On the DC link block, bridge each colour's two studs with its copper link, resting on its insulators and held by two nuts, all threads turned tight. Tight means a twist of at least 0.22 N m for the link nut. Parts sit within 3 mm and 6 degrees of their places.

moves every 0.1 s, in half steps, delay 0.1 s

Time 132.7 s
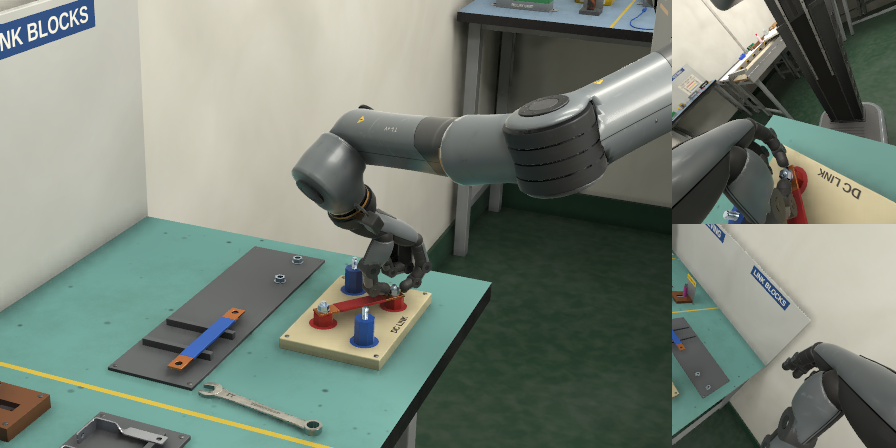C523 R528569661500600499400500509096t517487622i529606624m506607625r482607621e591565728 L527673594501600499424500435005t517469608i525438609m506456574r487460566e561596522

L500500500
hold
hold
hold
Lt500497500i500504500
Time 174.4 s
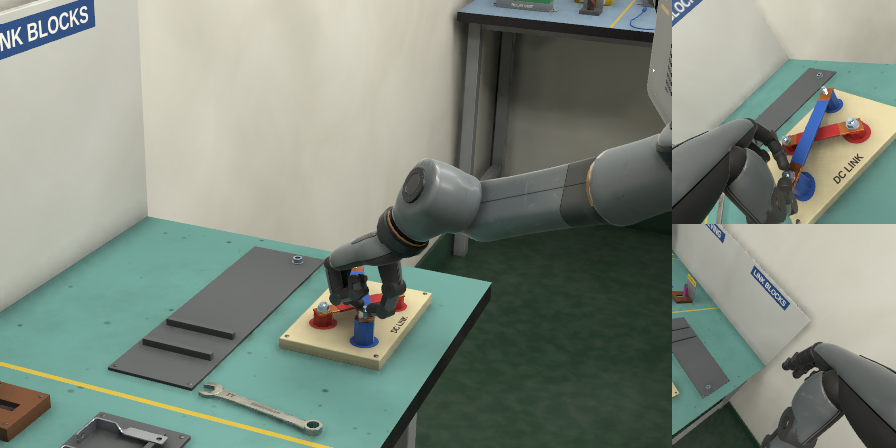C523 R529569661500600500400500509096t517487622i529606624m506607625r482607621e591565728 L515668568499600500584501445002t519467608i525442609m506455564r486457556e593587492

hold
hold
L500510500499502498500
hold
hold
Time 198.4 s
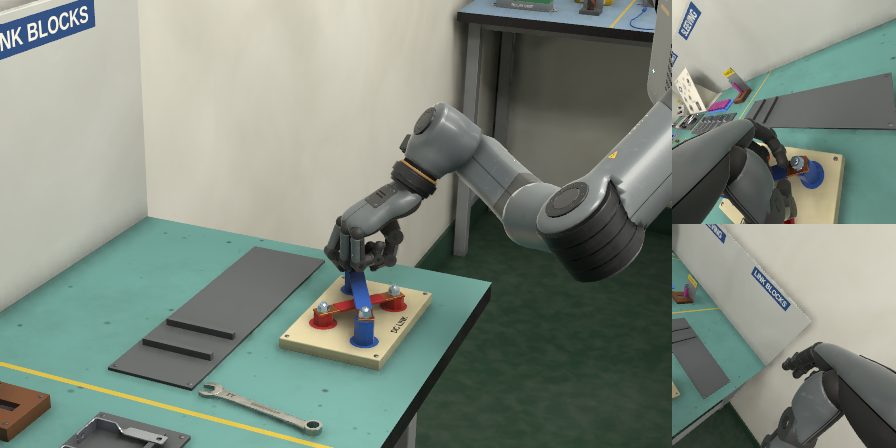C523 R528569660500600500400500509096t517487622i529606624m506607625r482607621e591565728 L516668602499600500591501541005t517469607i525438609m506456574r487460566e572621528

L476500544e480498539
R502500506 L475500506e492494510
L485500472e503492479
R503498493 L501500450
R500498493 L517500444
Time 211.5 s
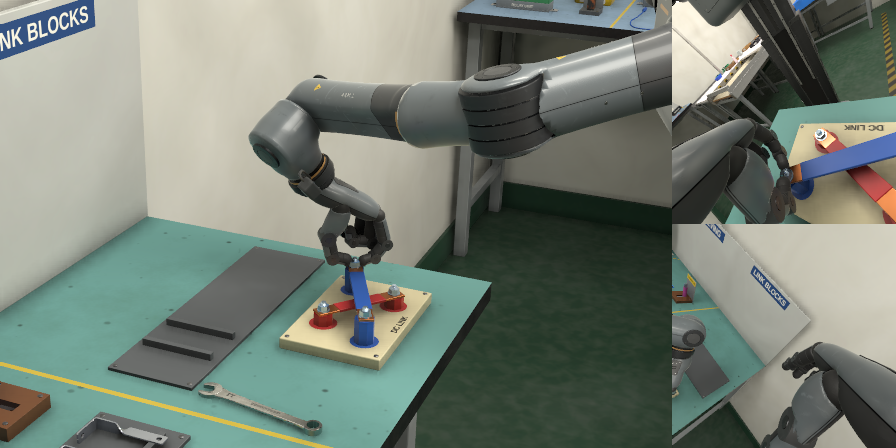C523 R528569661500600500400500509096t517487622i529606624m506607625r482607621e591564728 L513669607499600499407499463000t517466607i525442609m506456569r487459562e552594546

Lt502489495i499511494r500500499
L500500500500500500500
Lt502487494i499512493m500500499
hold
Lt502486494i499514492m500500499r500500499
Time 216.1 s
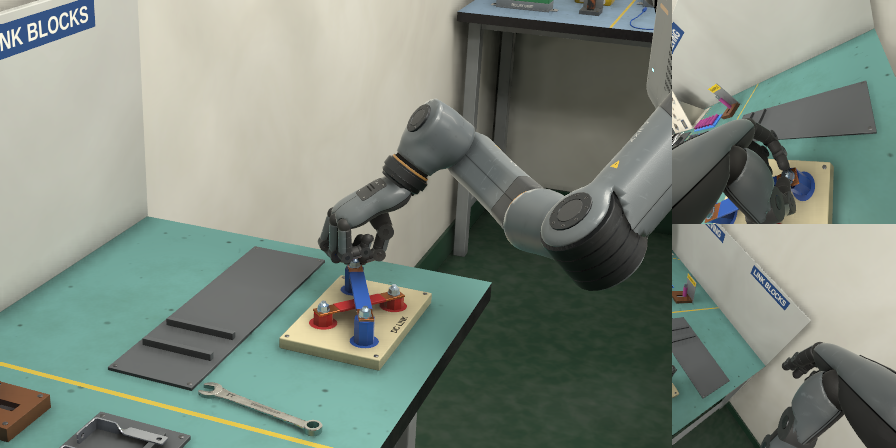C523 R528569661500600500400500509096t517487622i529606624m506607625r482607621e591564728 L513667604499600500596501528000t517466608i525443610m506456575r487460566e576624528

hold
L500502500502502499500m500500498r500500498
L500502500502504499500t501495498i500506497m500500498e496494493
L500502500500504500500t501494498
L500504500500506500500i500507497m500500498r500499499
L500504500499506498500t501493497i499508496
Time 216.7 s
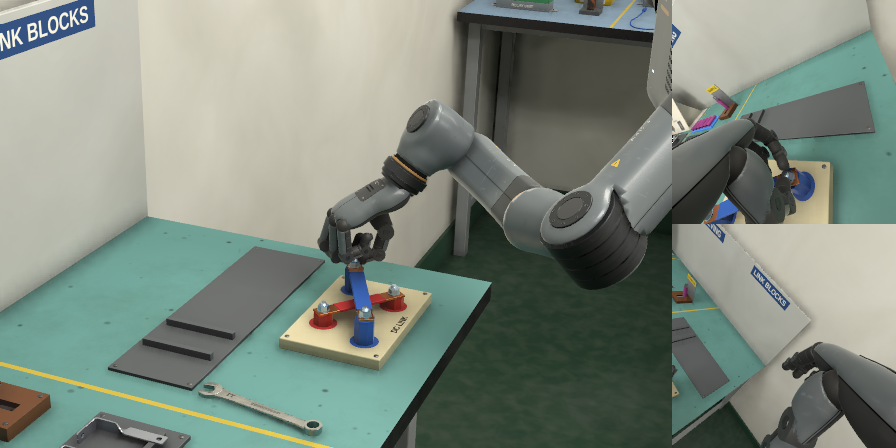C523 R528569661500600500400500509096t517487622i529606624m506607625r482607621e591565728 L513667604499600500597501526000t517466607i525443609m506456571r487460564e575623526

L500504500499506498500
Lt501492496i499509495m500500499r500500499
L500506500500504500500
L501506502500506500500t501490496i499510495m500500499r500500499
L501506502500506500500
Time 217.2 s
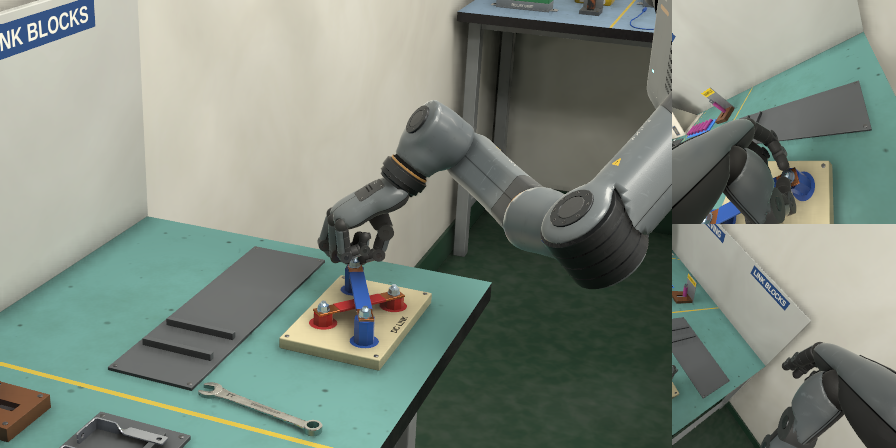C523 R529569661500600500400500509096t517487622i529606623m506607625r482607621e591565728 L513667604499600500598501522000t517467607i525443609m506456570r487459562e575623525

L501506502500506500500t501489496i499511494m500500499r500500499
L502506499499506498500t501488495
L502506499499506498500
L500506500500506500500t502487494i499512492m500500499r500500499
L500506500500506500500
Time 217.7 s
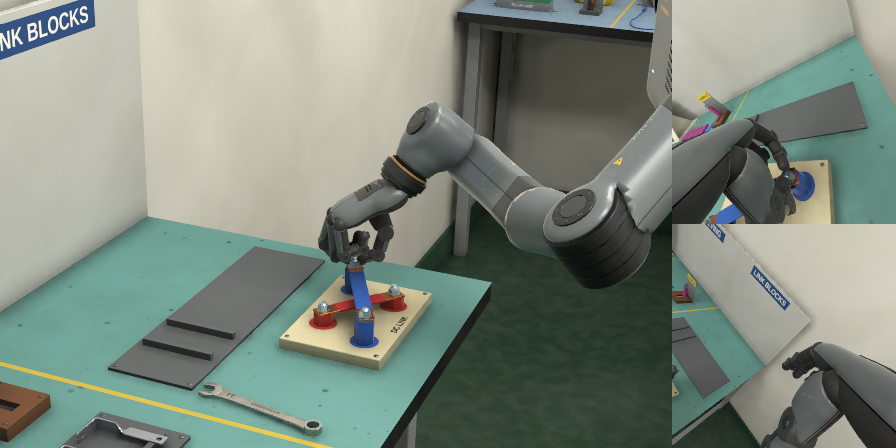C523 R529569661500600500400500509096t517487622i529606624m506607625r482607621e591565728 L513667604499600500598501517000t517466607i525443609m506456569r487459561e575622524

L502506499499506498500t502486494i499513492m500500499
L500506500499506498500
L500506500500506500500t502485493i499515491m500500499r500499499
L502506499500506500500
L500508500500514500500t503484492i499516490r500499499
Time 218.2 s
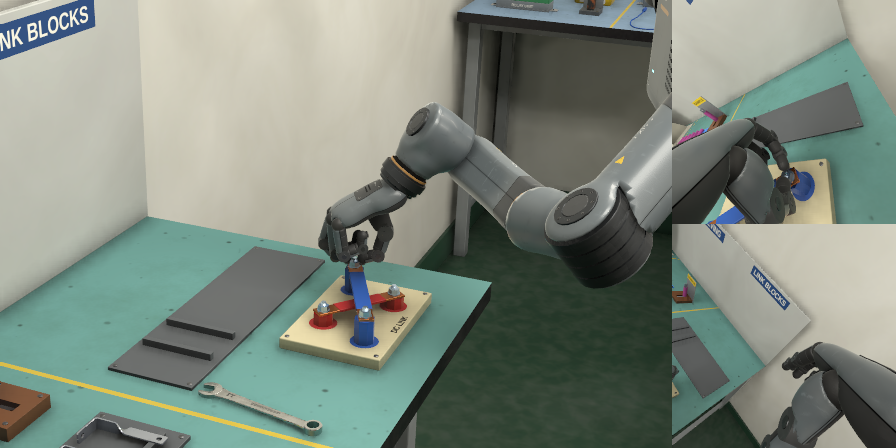C523 R529569661500600500400500509096t517487622i529606624m506607625r482607621e591565728 L513667604499600501599501512000t517466607i525443609m506456567r487458560e576621523

L500508500499526498500
L500510500499534498500t503483491i499516489m500499499r500500499
L500510500499534498500
L500512500500534500500t503482490i499518488r500500499e502478477
L500512500500534500500
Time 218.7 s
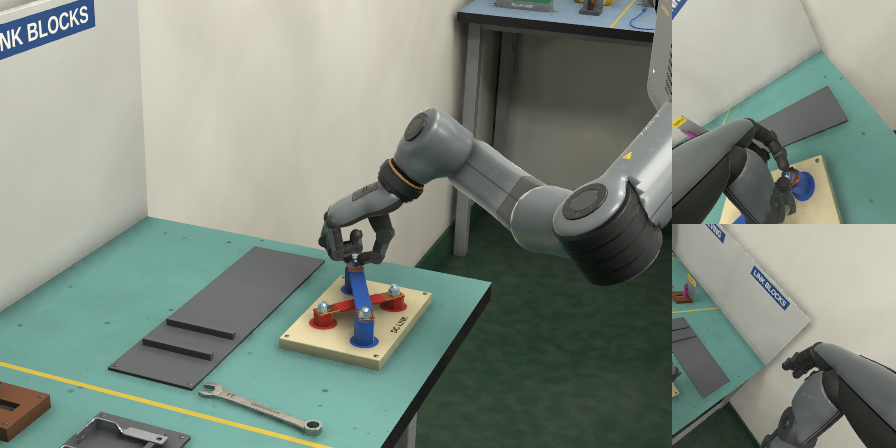C523 R529569661500600500400500509096t517487622i529606624m506607625r482607621e591565728 L512667604500600500600500490001t517466607i525443609m506455566r487458559e576618519

L500512500499536498500t503480490i499518487m500500499r500500499
L500512500499536498500
L500512500499534498500t503479489i498519486
L500512500499534498500
L500512500497528499500t503478488i498520485m500500499r500499499
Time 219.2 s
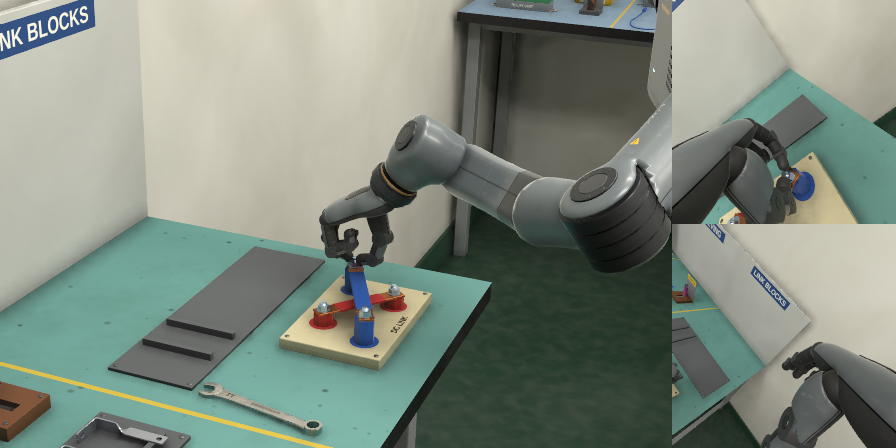C523 R529569661500600500400500509096t517487622i529606623m506607625r482607621e591564728 L512668605500600500591500458001t518466607i525443609m506455565r487458558e576611513

L502512499498520501500
L502512499500514500500
L502512499499512498500
L503512501499512498500
L503512501499514498500
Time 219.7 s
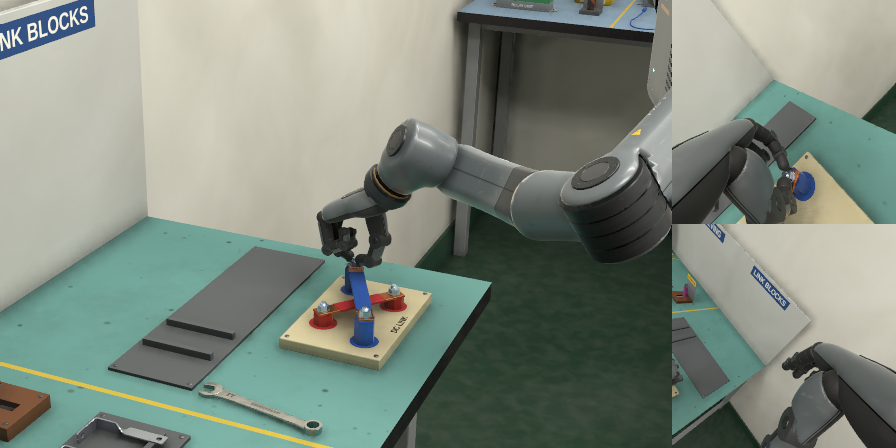C523 R529569661500600500400500509096t517487622i529606624m506607625r482607621e591564728 L512668605500600500583500445001t518467608i525443609m506455564r486457557e576608512

hold
hold
L498500501500500500500
hold
hold
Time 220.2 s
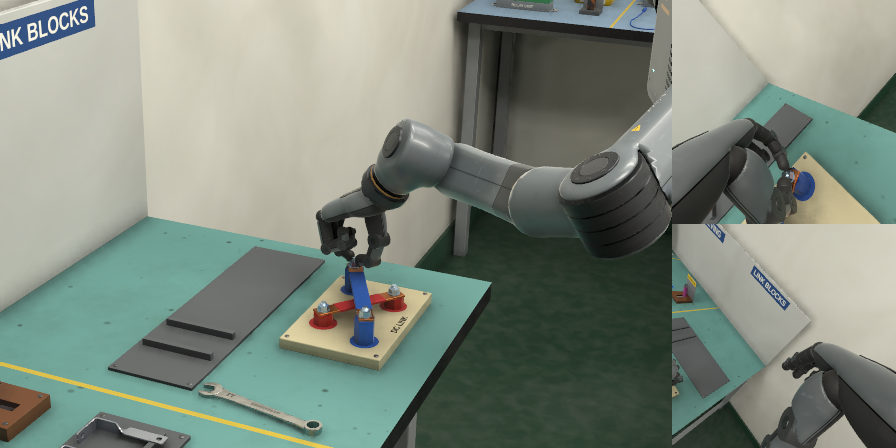C523 R529569661500600500400500509096t517487622i529606623m506607625r482607621e591564728 L512668605500600499581500442001t518467608i525443610m506455564r486457557e575608511

hold
L500500500500500500500
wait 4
Lt501487494i499513492
Lt500499499i500501499
Lt500501500i500499500
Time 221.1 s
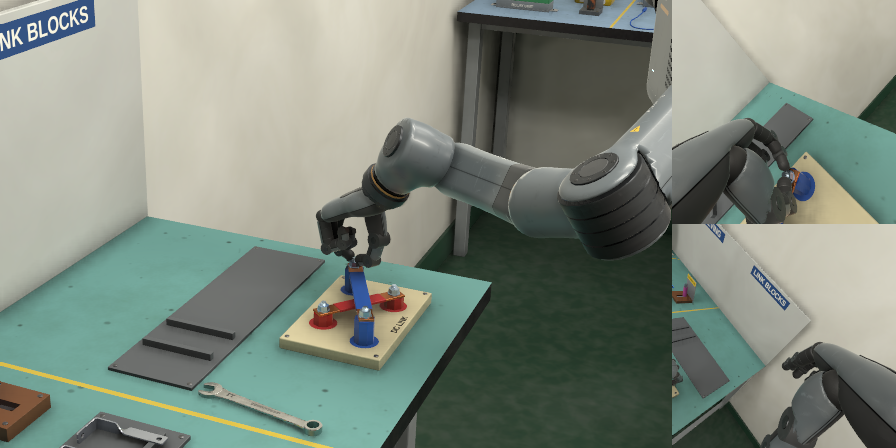C523 R528569661500600500400500509096t517487622i529606623m506607625r482607621e591564728 L512667605500600499582500442001t518467608i525443610m506455564r486457557e575608511

Lt500502500i500498500
Lt500503500i500497500
Lt500503500i500496500m500500501
Lt500508500i501491500m500501505r500502504
Lt500511500i501487499m500500506r500501505
Lt500510499i501488499m500500506r500501505
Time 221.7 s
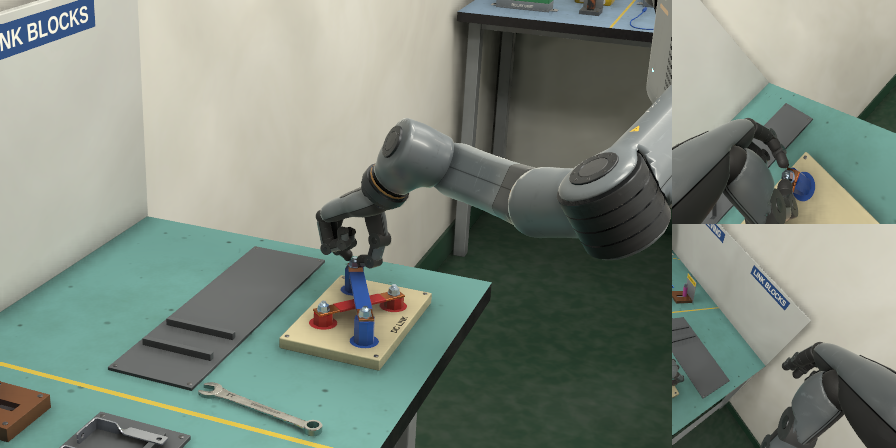C523 R528569661500600500400500509096t517487622i529606623m506607625r482607621e591564728 L512668605500600500581500442008t518471608i525438609m506456566r486457557e575608511

Lt500507500m500500506r500501505
Li500497500r500501505
Lr500501504
Lm500500501
L502496499500504500500m500500501
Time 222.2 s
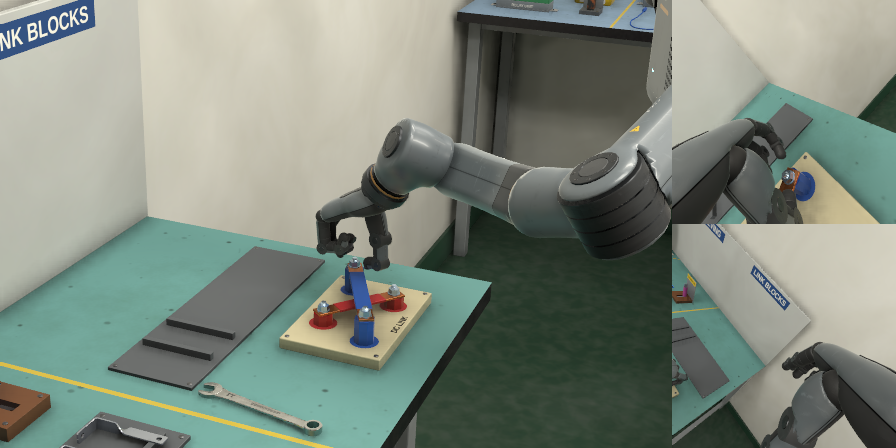C523 R528569661500600500400500509096t517487622i529606624m506607625r482607621e591564728 L512668605500600500581500442024t518482608i526426609m506456574r487460566e575608511

L502486499500498500500
L502468499500484500500
L501450502499472498500
L501438502500468500500
L500434500500468500500
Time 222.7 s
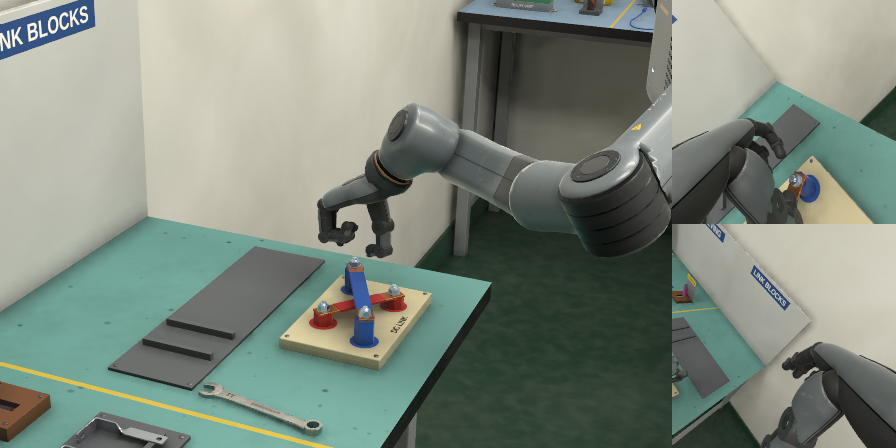C523 R528569661500600500400500509096t517487622i529606624m506607625r482607621e591564728 L512659605500600500588500453024t518482608i526426609m506456575r487460566e575607511

L500434500500468500500
L500436500500468500500
L500444500498468501500e477486517
L500456500497468499500
L501468502499468498500
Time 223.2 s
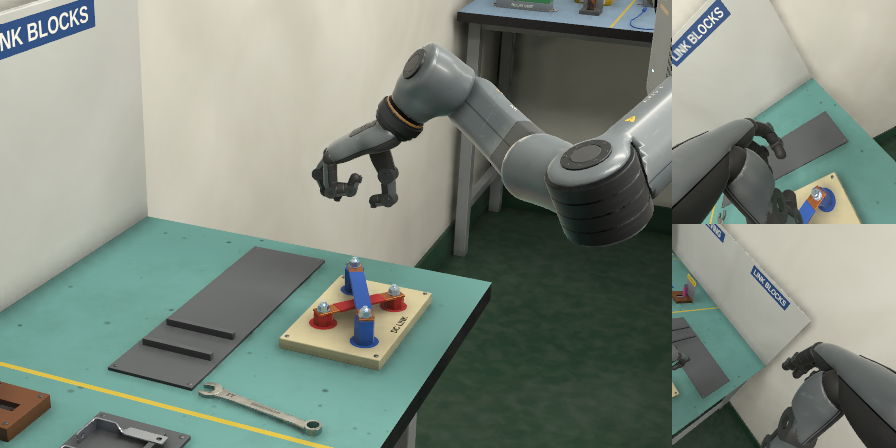C523 R528569661500600500400500509096t517487622i529606624m506607625r482607621e591564728 L512643604499600500598501482024t518482608i526426609m506456575r487460566e570604515

L501482502500474500500
L500494500
L500498500500496500500
hold
hold
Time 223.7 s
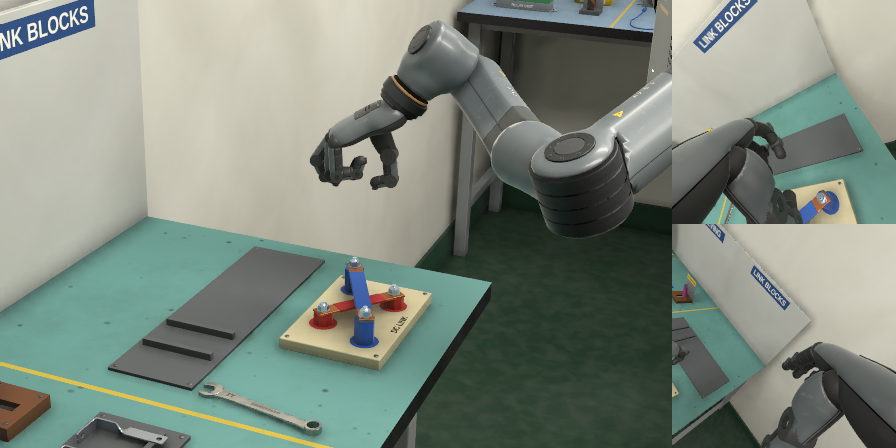C523 R528569661500600500400500509096t517487622i529606624m506607625r482607621e591564728 L513639605500600500600500497024t518482608i526426609m506456575r487460566e568605518

hold
hold
hold
hold
hold
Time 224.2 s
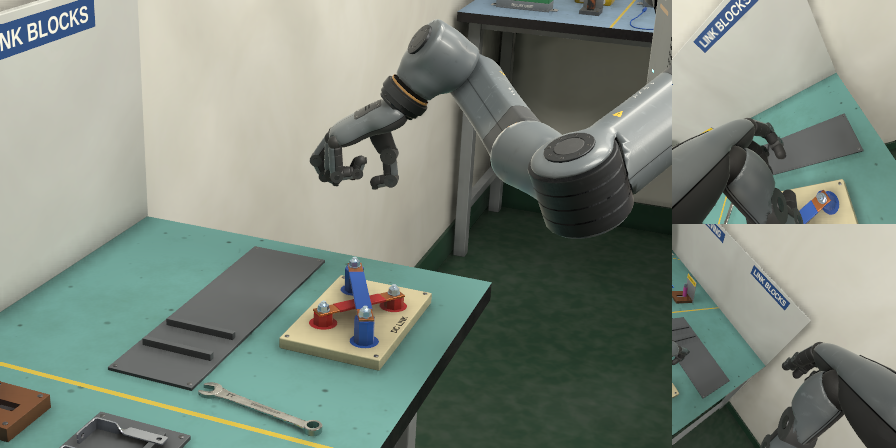C523 R528569661500600500400500509096t517487622i529606624m506607625r482607621e591564728 L513639605500600500600500497024t518482608i526426609m506456575r487460566e568605518

hold
hold
hold
hold
hold
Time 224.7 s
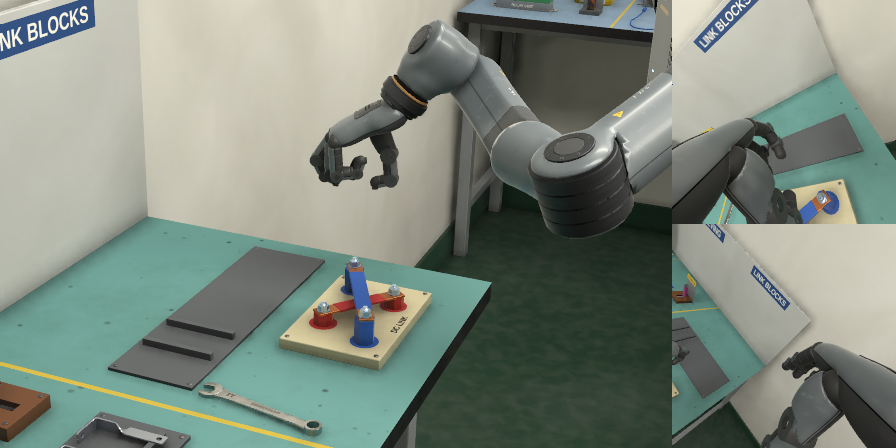C523 R528569661500600500400500509096t517487622i529606623m506607625r482607621e591564728 L513639605500600500600500497024t518482608i526426609m506456575r487460566e568605518

done
